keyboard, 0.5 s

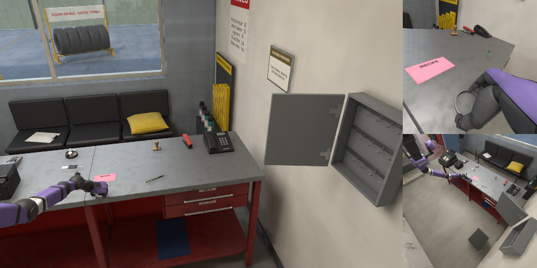R -592 1108 1309, -20 92 33, 87 1 50, 34, tips 17 7 122, 15 78 123, 7 35 85, -8 31 76, -18 32 69. Base. Camera 1123, 0 48 88, 100 1 0

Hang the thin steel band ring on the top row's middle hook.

> d10 r36 s5 x17 thumb 1 7 -1 index 0 -5 -1 middle 0 -2 -6 ring 0 -1 -5 little 1 -1 -6
